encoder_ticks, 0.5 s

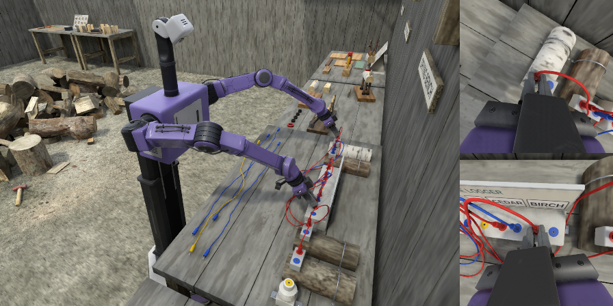R joints 103 -7 38 59 -76 -31 66, 695 31 86, 59 18 -79, 30 -95 0, 11. L joints 111 42 8 51 -19 -24 5, 674 614 120, 57 24 -78, 39 -92 0, 12. Torso joints 786. Base. Camera 821 -894 883, -41 74 -53, 88 47 -2
3214,1972,2478,2718,1185,1700,2798,11,3312,2522,2142,2625,1837,1777,2101,12,786,0,0,2048

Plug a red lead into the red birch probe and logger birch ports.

3171,1967,2493,2667,1214,1684,2749,0,3251,2517,2186,2562,1863,1735,2093,0,786,0,0,2048
